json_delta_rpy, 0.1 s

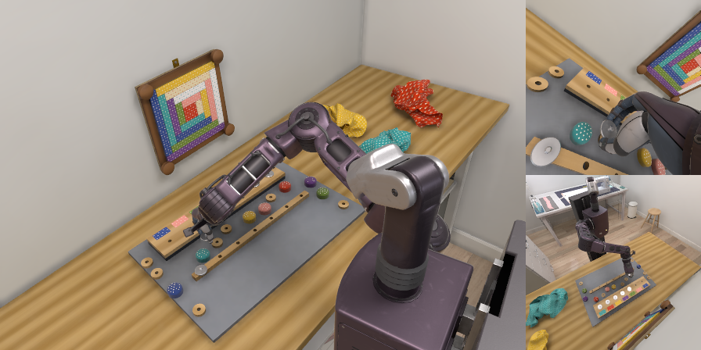R 565 -116 78, 1 -1 -100, 91 -41 1, 27, tips 13 19 105, 20 59 105, 5 59 105, -9 35 51, -18 34 46. Base. Camera -37 399 881, 47 -62 -63, -83 -55 -9

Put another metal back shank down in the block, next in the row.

{"arm": {"position": {"x": 19.7, "y": -4.5, "z": 0.0}, "rotation": {"roll": 0.1, "pitch": 0.1, "yaw": 1.6}, "grip": 0.16, "thumb": {"thumb_x": -0.1, "thumb_y": 2.0, "thumb_z": -0.2}, "index": {"index_x": 0.3, "index_y": -1.0, "index_z": 0.3}}}
